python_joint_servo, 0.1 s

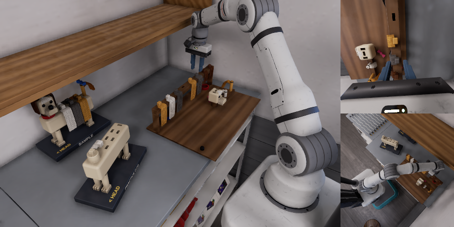R joints 25 41 72 2 66 -126, 655 -273 175, 3 1 -100, 98 18 3, 32. Torso joints 484. Base. Camera -21 564 699, 58 -56 -60, -71 -71 -2
arm.servo_j([0.438, 0.724, 1.249, 0.028, 1.144, -2.197])
arm.gripper.move(0.032)
torso.move(0.484)
base.move(0.000, 0.000, 0.000)

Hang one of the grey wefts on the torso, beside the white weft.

arm.servo_j([0.440, 0.725, 1.245, 0.025, 1.143, -2.199])
